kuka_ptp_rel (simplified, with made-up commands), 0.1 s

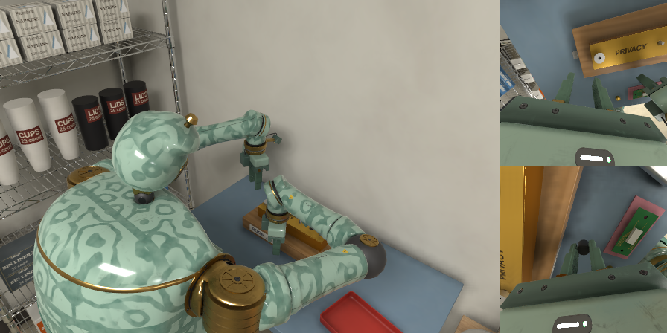R joints 88 23 -89 106 -135 109 102, 435 -57 910, 0 0 -100, -82 -57 0, 21. L joints 89 22 -66 86 133 -140 -93, 534 115 1016, 0 1 -100, -45 -89 0, 35. Torso joints 301. Base. Camera -195 -528 1714, 62 56 -55, 67 -74 -1

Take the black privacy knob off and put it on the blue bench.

R: PTP_REL {A1 -1.35, A2 -0.14, A3 -0.62, A4 -0.45, A5 -0.92, A6 -1.13, A7 0.42}
R: GRIP(0.3)
L: PTP_REL {A1 -1.64, A2 -2.13, A3 1.10, A4 -1.98, A5 -2.88, A6 0.04, A7 -10.77}
